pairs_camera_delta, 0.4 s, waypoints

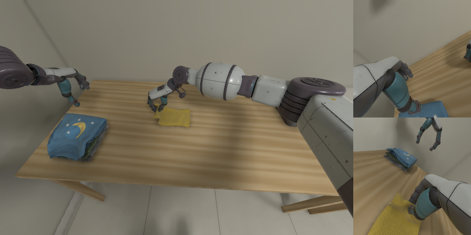R -111 -50 766, -13 64 75, -99 -11 -8, 4, tips 21 46 152, 28 70 155, 6 70 156. L -430 -105 596, 0 55 84, 2 84 -55, 80, tips 21 -8 153, 30 -108 154, 6 -108 154. Base. Head 0 49. Camera 1394, 0 -66 -75

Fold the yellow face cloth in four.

R: position x=+11 y=-5 z=-6 rotation rx=-0.2 ry=-1.1 rz=+0.9 grip=-4 thumb thumb_x=+3 thumb_y=+25 thumb_z=-10 index index_x=+2 index_y=-20 index_z=-8 middle middle_x=+1 middle_y=-12 middle_z=-6 | L: position x=+0 y=+0 z=+1 rotation rx=-0.7 ry=+0.2 rz=+0.6 grip=-1 thumb thumb_x=+0 thumb_y=-1 thumb_z=+0 index index_x=+1 index_y=-1 index_z=+0 middle middle_x=+1 middle_y=-1 middle_z=+0 | base forward=+0 left=+0 turn_left=+0.0
